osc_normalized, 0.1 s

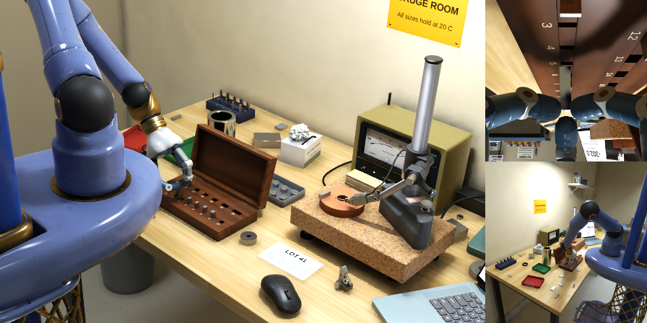R 333 28 67, 0 -67 -74, 87 -36 33, 8, tips 0 -13 132, 12 6 133, -8 5 131. Base. Camera -621 -1068 942, 63 60 -48, 70 -71 3

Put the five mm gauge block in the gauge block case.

[0.002, -0.005, -0.001, 0.034, -0.021, -0.028, 0.93, 0.000, 0.000, 0.000, 0.000, 0.000, 0.000, 0.000, 0.000, 0.000, 0.000, 0.000, 0.000]
